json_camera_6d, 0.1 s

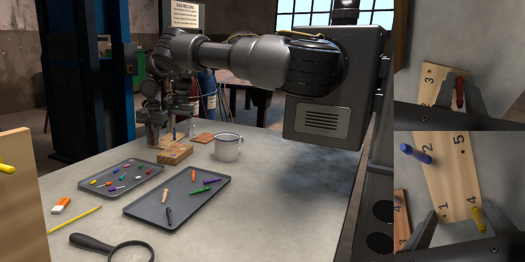R -80 3 1289, -7 99 14, -93 -12 36, 74. L -166 40 1145, -1 96 29, -93 -11 34, 18. Base. Camera 397, 0 -96 -29
{"right": {"position": [-0.080, 0.003, 1.289], "rotation": [-0.372, 0.104, -0.923, -0.926, -0.115, 0.360], "gripper": 0.074}, "left": {"position": [-0.166, 0.040, 1.145], "rotation": [-0.355, 0.272, -0.894, -0.935, -0.109, 0.338], "gripper": 0.018}, "base": [0.000, 0.000, 0.000]}

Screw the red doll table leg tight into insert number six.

{"right": {"position": [-0.080, 0.003, 1.289], "rotation": [-0.373, 0.103, -0.922, -0.925, -0.116, 0.361], "gripper": 0.071}, "left": {"position": [-0.166, 0.040, 1.145], "rotation": [0.152, 0.290, -0.945, -0.988, 0.039, -0.147], "gripper": 0.018}, "base": [0.000, 0.000, 0.000]}
